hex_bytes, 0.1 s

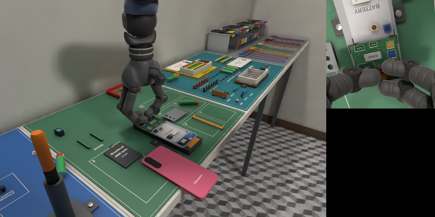R -52 322 517, 0 100 0, -81 0 -59, 0, tips 0 -11 158, 15 11 161, -15 8 159. Base. Camera 349, 0 49 87, 100 -1 0

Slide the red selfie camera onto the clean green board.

80380080B800800800FF8800800800800800800800800800800800800
